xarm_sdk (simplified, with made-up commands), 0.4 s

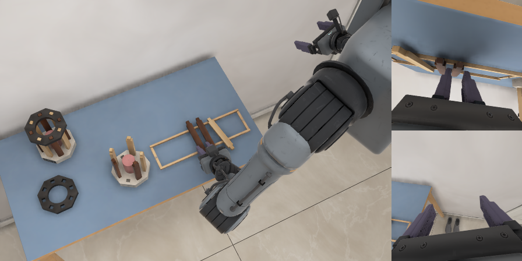R 317 -263 287, 77 -14 -62, -6 -99 15, 94. L 348 187 38, 74 -25 -62, 31 95 0, 25. Base. Camera -79 687 1493, 30 -33 -90, -70 -71 2
right.set_servo_cartesian([316.9, -263.4, 287.0, 166.6, -50.1, 6.6])
right.set_gripper_position(850)
left.set_servo_cartesian([347.8, 187.1, 37.7, -179.7, 51.7, 162.0])
left.set_gripper_position(223)
base.move(0.0, 0.0, 0.0)

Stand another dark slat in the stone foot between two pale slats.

right.set_servo_cartesian([316.8, -263.3, 286.9, 166.6, -50.1, 6.6])
left.set_servo_cartesian([350.0, 186.8, 29.7, -179.7, 51.5, 162.0])
base.move(0.0, 0.1, 0.0)
